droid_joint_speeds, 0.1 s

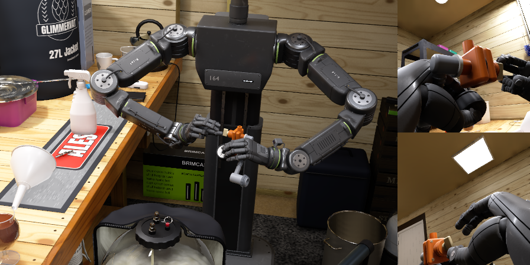R joints 62 45 -106 117 93 63 6, 454 -8 1089, 37 93 3, 60 -26 76, 25, tips 12 20 105, 20 58 105, 6 58 105, -8 34 56, -18 33 50. L joints 65 46 -93 91 -148 -42 -113, 508 28 1051, -5 -94 -32, -50 31 -81, 14, tips 16 -24 104, 16 -51 106, 4 -51 105, -10 -47 101, -23 -47 92. Torso joints 779. Camera 1878 141 1762, -89 -13 -43, -16 99 3

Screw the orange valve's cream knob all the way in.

[0.08, 0.05, 0.08, 0.33, 0.99, -0.07, 0.16, 0.69, 0.000, 0.000, 0.000, 0.000, 0.000, 0.000, 0.000, 0.000, 0.000, 0.000, 0.000, 0.000, 0.000, 0.000, 0.000, 0.00, 0.00, 0.00, -0.01, 0.00, 0.00, 0.00, 0.99, 0.000, 0.000, 0.000, 0.000, 0.000, 0.000, 0.000, 0.000, 0.000, 0.000, 0.000, 0.000, 0.000, 0.000, 0.000, 0.001]
